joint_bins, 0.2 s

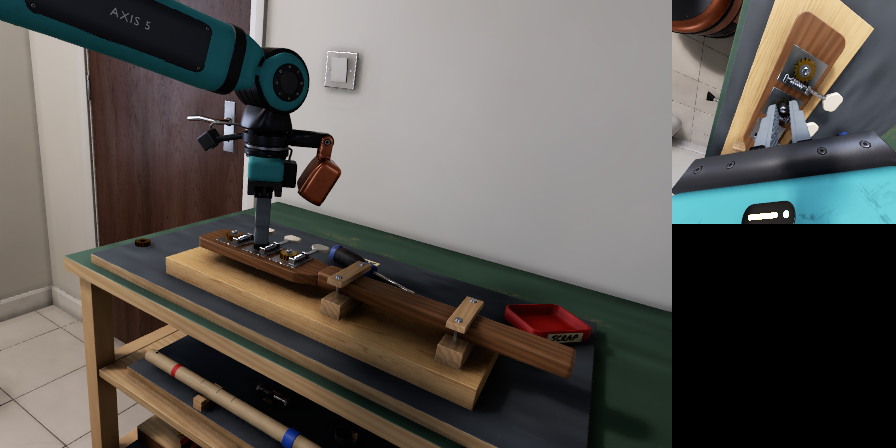R joints 21 -3 106 0 77 31, 583 -203 110, 0 1 -100, 80 60 1, 16. Camera 66 -582 335, 86 42 -30, 47 -88 11

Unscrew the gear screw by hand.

128 128 128 128 127 213 38
